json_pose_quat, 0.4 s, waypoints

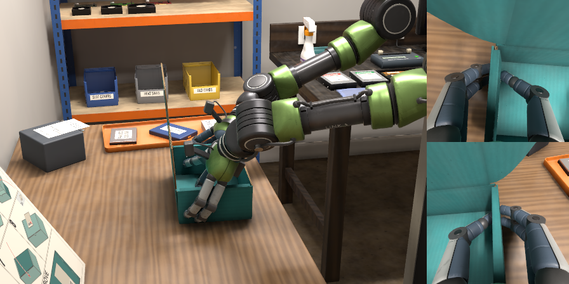R 485 -116 37, 82 3 -58, 4 -100 1, 4, tips 0 -11 143, 12 10 145, -12 10 145. L 481 100 25, 50 5 -87, 4 -100 -4, 9, tips 0 11 141, 12 -15 144, -12 -14 144. Base. Camera 513 1135 596, -6 -92 -38, -100 8 -2
{"right": {"position": [0.485, -0.116, 0.037], "rotation": [0.006, -0.888, -0.018, -0.460], "gripper": 0.004, "thumb": [0.000, -0.011, 0.143], "index": [0.012, 0.010, 0.145], "middle": [-0.012, 0.010, 0.145]}, "left": {"position": [0.481, 0.100, 0.025], "rotation": [0.024, -0.966, -0.012, -0.258], "gripper": 0.009, "thumb": [0.000, 0.011, 0.141], "index": [0.012, -0.015, 0.144], "middle": [-0.012, -0.014, 0.144]}, "base": [0.000, 0.000, 0.000]}

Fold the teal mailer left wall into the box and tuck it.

{"right": {"position": [0.486, -0.116, 0.029], "rotation": [0.009, -0.886, -0.017, -0.464], "gripper": 0.000, "thumb": [0.000, 0.007, 0.134], "index": [0.012, -0.006, 0.139], "middle": [-0.012, -0.003, 0.139]}, "left": {"position": [0.482, 0.106, 0.027], "rotation": [-0.076, -0.962, -0.038, -0.261], "gripper": 0.000, "thumb": [0.000, -0.002, 0.137], "index": [0.012, -0.001, 0.139], "middle": [-0.012, 0.000, 0.140]}}
